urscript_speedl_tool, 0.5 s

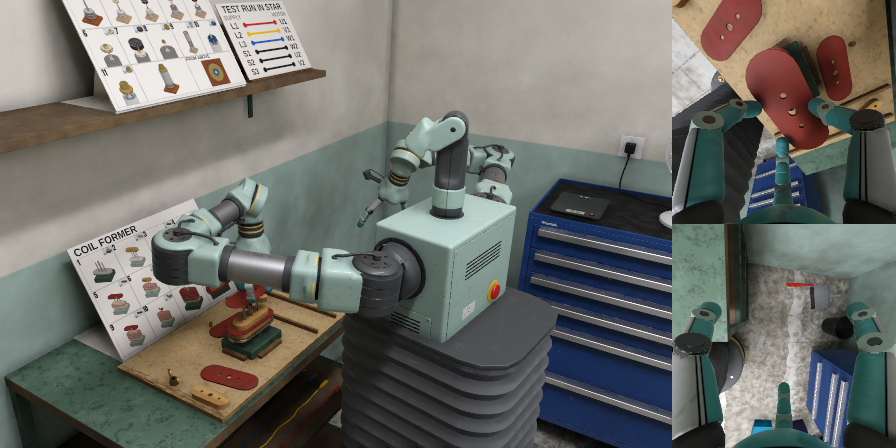R 151 672 1647, -21 91 36, 83 -2 55, 142, tips 0 -82 147, 71 41 147, -71 41 147. L -189 708 1258, 0 100 0, -85 0 53, 58, tips 0 40 146, 30 -20 146, -30 -20 146. Camera 878, 1 39 92, 100 -1 0

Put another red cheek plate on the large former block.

speedl(in_tool([0.000, 0.000, 0.000, 0.00, 0.00, 0.00]), a=5) # right
rq_move(0) # right
set_thumb([0.000, 0.000, 0.000]) # right
set_index([0.000, 0.000, 0.000]) # right
set_middle([0.000, 0.000, 0.000]) # right
speedl(in_tool([0.000, -0.003, 0.011, 0.00, 0.00, 0.00]), a=5) # left
rq_move(177) # left
set_thumb([0.000, 0.000, 0.000]) # left
set_index([0.000, 0.000, 0.000]) # left
set_middle([0.000, 0.000, 0.000]) # left
